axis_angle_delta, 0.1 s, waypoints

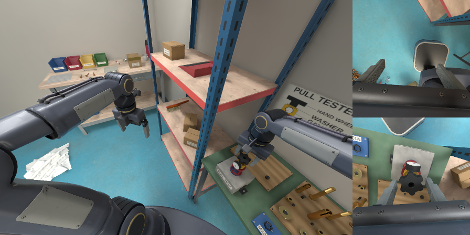R 417 -164 181, 1 0 -100, 49 87 0, 60. L 331 315 267, 0 0 -100, 0 -100 0, 110. Base. Camera 51 28 667, 71 24 -66, 33 -95 0

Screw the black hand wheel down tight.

right position: 0.0 0.0 0.0; rotation: -0.21 0.57 -0.80 0.6; gripper: 3.8
left rotation: 0.30 -0.95 -0.05 0.1
